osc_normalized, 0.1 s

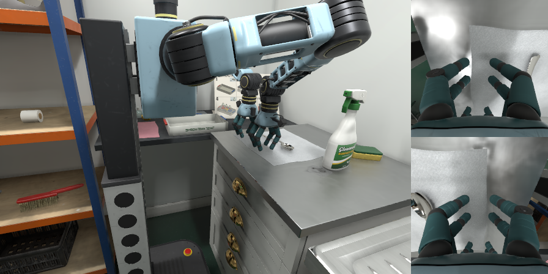R 397 -48 941, -1 0 -100, -100 -4 1, 33, tips 19 -25 131, 19 25 131, -19 25 131, -19 -25 131. L 395 92 938, 0 0 -100, 100 5 0, 33, tips 19 25 131, 19 -25 131, -19 -25 131, -19 25 131. Base. Camera -34 -646 1254, 29 88 -38, 95 -30 3

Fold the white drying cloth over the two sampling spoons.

[0.000, 0.000, 0.000, 0.000, 0.000, 0.000, 0.40, 0.000, 0.000, 0.000, 0.000, 0.000, 0.000, 0.000, 0.000, 0.000, 0.000, 0.000, 0.000, 0.000, 0.000, 0.000, 0.000, 0.000, 0.000, 0.40, 0.000, 0.000, 0.000, 0.000, 0.000, 0.000, 0.000, 0.000, 0.000, 0.000, 0.000, 0.000, 0.000, 0.000, 0.000]
